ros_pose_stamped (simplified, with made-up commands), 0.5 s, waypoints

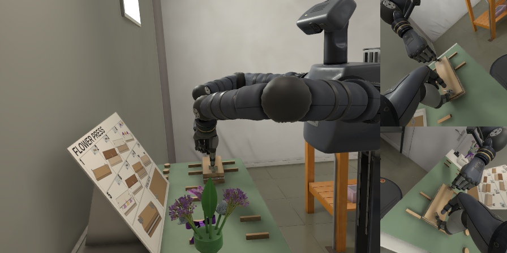R 475 -95 87, -1 0 -100, -3 100 0, 7, tips 15 31 125, 15 63 126, 6 44 74, -10 40 66, -22 39 60. L 472 62 87, 0 1 -100, -5 100 1, 7, tips 15 -31 124, 15 -63 125, 7 -44 74, -10 -40 66, -22 -39 60. Base. Camera 486 1042 423, 5 -98 -21, -100 -3 -8
right_pose: {position: {x: 0.4749, y: -0.0946, z: 0.0872}, orientation: {x: 0.014, y: -1.000, z: 0.001, w: 0.004}}
right_gripper: {position: 0.0070}
right_thumb: {thumb_x: 0.0151, thumb_y: 0.0313, thumb_z: 0.1245}
right_index: {index_x: 0.0152, index_y: 0.0628, index_z: 0.1255}
right_middle: {middle_x: 0.0064, middle_y: 0.0438, middle_z: 0.0739}
right_ring: {ring_x: -0.0100, ring_y: 0.0400, ring_z: 0.0663}
right_little: {little_x: -0.0216, little_y: 0.0391, little_z: 0.0598}
left_pose: {position: {x: 0.4723, y: 0.0620, z: 0.0867}, orientation: {x: -0.023, y: 1.000, z: 0.004, w: 0.002}}
left_gripper: {position: 0.0069}
left_thumb: {thumb_x: 0.0149, thumb_y: -0.0313, thumb_z: 0.1242}
left_index: {index_x: 0.0153, index_y: -0.0625, index_z: 0.1252}
left_middle: {middle_x: 0.0065, middle_y: -0.0438, middle_z: 0.0744}
left_ring: {ring_x: -0.0099, ring_y: -0.0401, ring_z: 0.0662}
left_little: {little_x: -0.0216, little_y: -0.0390, little_z: 0.0598}
base: {forward: 0.0000, left: 0.0000, turn_left: 0.000}

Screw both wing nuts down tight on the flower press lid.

right_pose: {position: {x: 0.4744, y: -0.0943, z: 0.0881}, orientation: {x: 0.345, y: -0.939, z: 0.000, w: 0.000}}
right_gripper: {position: 0.0069}
right_thumb: {thumb_x: 0.0149, thumb_y: 0.0312, thumb_z: 0.1245}
right_index: {index_x: 0.0149, index_y: 0.0622, index_z: 0.1250}
right_middle: {middle_x: 0.0055, middle_y: 0.0437, middle_z: 0.0742}
right_ring: {ring_x: -0.0101, ring_y: 0.0400, ring_z: 0.0666}
right_little: {little_x: -0.0211, little_y: 0.0393, little_z: 0.0591}
left_pose: {position: {x: 0.4707, y: 0.0619, z: 0.0873}, orientation: {x: -0.350, y: 0.937, z: 0.001, w: 0.000}}
left_thumb: {thumb_x: 0.0146, thumb_y: -0.0314, thumb_z: 0.1243}
left_index: {index_x: 0.0150, index_y: -0.0628, index_z: 0.1253}
left_middle: {middle_x: 0.0056, middle_y: -0.0438, middle_z: 0.0737}
left_ring: {ring_x: -0.0098, ring_y: -0.0401, ring_z: 0.0665}
left_little: {little_x: -0.0210, little_y: -0.0392, little_z: 0.0590}
